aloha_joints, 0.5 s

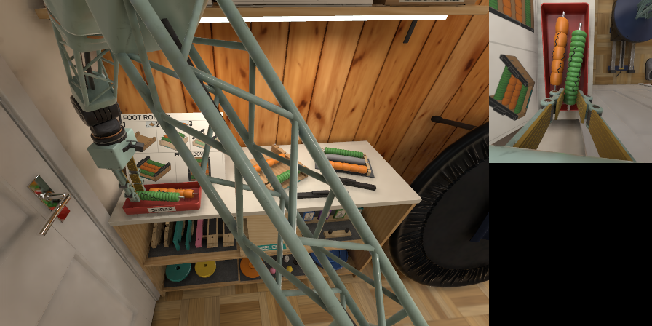R joints -43 41 95 0 45 -39, 633 557 75, 0 0 -100, -99 15 0, 34. Torso joints 6. Base. Head -5 40. Camera 65 203 665, 76 -7 -64, -9 -100 0
[-0.744, 0.713, 1.650, 0.006, 0.780, -0.683, 0.20, 0.006, 0.000, 0.000, 0.000, -0.089, 0.699]

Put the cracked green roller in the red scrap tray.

[-0.744, 0.745, 1.663, 0.003, 0.736, -0.680, 0.00, 0.006, 0.000, 0.000, 0.000, -0.090, 0.699]
